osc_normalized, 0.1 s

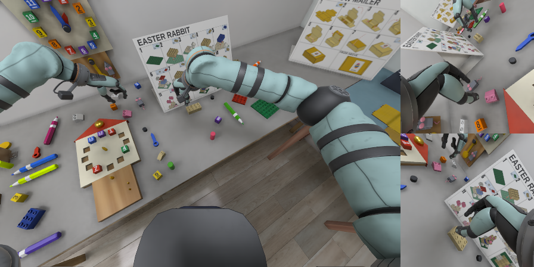R 570 67 857, 0 0 -100, 75 66 0, 18, tips 13 18 104, 13 61 105, 5 36 62. L 578 314 857, 3 3 -100, -54 84 1, 18, tips 12 -18 105, 13 -61 105, 5 -36 62. Base. Head 0 45. Camera 206 2 1236, 50 0 -87, 0 -100 0

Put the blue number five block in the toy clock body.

[-0.020, -0.074, 0.006, -0.004, 0.000, 0.227, 0.55, 0.000, 0.000, 0.000, 0.000, 0.000, 0.000, 0.000, 0.000, 0.000, 0.134, 0.001, 0.006, 0.040, -0.040, 0.056, 0.56, 0.000, 0.000, 0.000, 0.000, 0.000, 0.000, 0.000, 0.000, 0.000, 0.000, 0.000, 0.000, 0.000, 0.000]
